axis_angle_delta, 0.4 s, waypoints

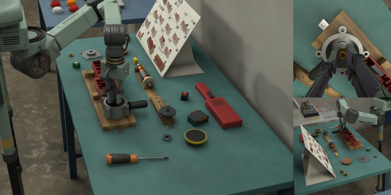R 494 -202 96, 0 0 -100, -70 71 0, 15. Base. Camera 178 -1494 974, 26 79 -55, 95 -30 3

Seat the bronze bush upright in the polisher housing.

position: 0.0 0.0 -1.0; rotation: 0.71 -0.22 -0.66 0.1; gripper: 0.7
